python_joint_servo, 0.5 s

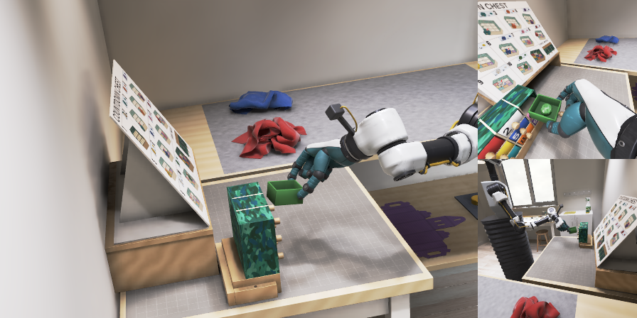R joints 16 12 88 -40 -82 126, 508 -454 147, 64 -29 -72, -40 -92 1, 29, tips 15 16 124, 14 74 125, 7 45 63, -10 43 56, -22 42 51. Torso joints 399. Base. Camera 1393 461 772, -58 -71 -40, -74 66 -11
arm.servo_j([0.275, 0.208, 1.544, -0.700, -1.439, 2.193])
arm.gripper.move(0.029)
arm.move_thumb(0.015, 0.016, 0.124)
arm.move_index(0.014, 0.074, 0.125)
arm.move_middle(0.007, 0.045, 0.063)
arm.move_ring(-0.010, 0.043, 0.056)
arm.move_little(-0.022, 0.042, 0.051)
torso.move(0.399)
base.move(0.000, 0.000, 0.000)

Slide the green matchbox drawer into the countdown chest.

arm.servo_j([0.291, 0.227, 1.488, -0.688, -1.388, 2.218])
arm.gripper.move(0.014)
arm.move_thumb(0.016, 0.034, 0.121)
arm.move_index(0.017, 0.058, 0.121)
